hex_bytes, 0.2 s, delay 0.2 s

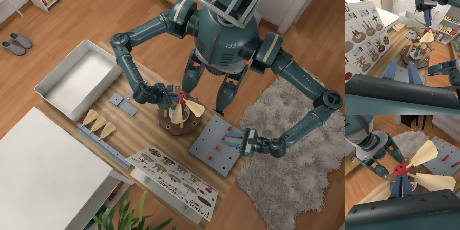R 8 997 465, 63 73 27, 39 1 -92, 5. L 234 1009 267, -83 47 29, 33 -1 94, 29. Base. Camera 2078, 0 94 35, 100 1 0

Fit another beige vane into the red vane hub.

8008008007FE7FA7F4FFF800800800800800800BCB800800800
